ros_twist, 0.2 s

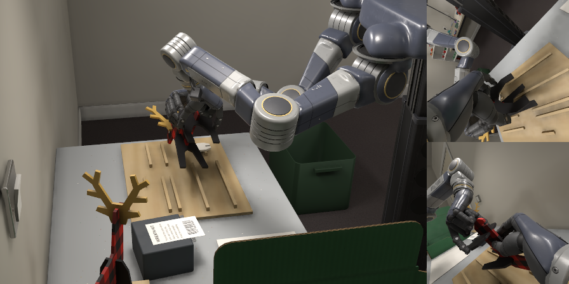R 528 59 1004, -32 87 -36, 78 46 42, 0, tips 14 38 124, 18 54 125, 4 51 126, -13 48 121, -28 49 109. L 497 116 1017, 33 -22 -92, 89 40 22, 55, tips 16 1 125, 15 -95 126, 6 -45 63, -10 -43 56, -22 -42 51. Base. Camera 385 1457 1662, 5 -89 -46, -100 -6 1

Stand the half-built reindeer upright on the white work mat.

right_twist: {linear: {x: 0.000, y: 0.000, z: 0.000}, angular: {x: 0.00, y: 0.00, z: 0.00}}
right_gripper: {position: 0.000}
right_thumb: {thumb_x: 0.000, thumb_y: 0.000, thumb_z: 0.000}
right_index: {index_x: 0.000, index_y: 0.000, index_z: 0.000}
right_middle: {middle_x: 0.000, middle_y: 0.000, middle_z: 0.000}
right_ring: {ring_x: 0.000, ring_y: 0.000, ring_z: 0.000}
right_little: {little_x: 0.000, little_y: 0.000, little_z: 0.000}
left_twist: {linear: {x: 0.000, y: 0.000, z: 0.000}, angular: {x: 0.00, y: 0.00, z: 0.00}}
left_gripper: {position: 0.062}
left_thumb: {thumb_x: 0.003, thumb_y: 0.019, thumb_z: 0.000}
left_index: {index_x: 0.000, index_y: -0.014, index_z: 0.000}
left_middle: {middle_x: 0.000, middle_y: 0.005, middle_z: 0.035}
left_ring: {ring_x: 0.001, ring_y: 0.011, ring_z: 0.031}
left_little: {little_x: -0.002, little_y: 0.000, little_z: 0.014}
cmd_vel: {linear: {x: 0.000, y: 0.000}, angular: {z: 0.00}}
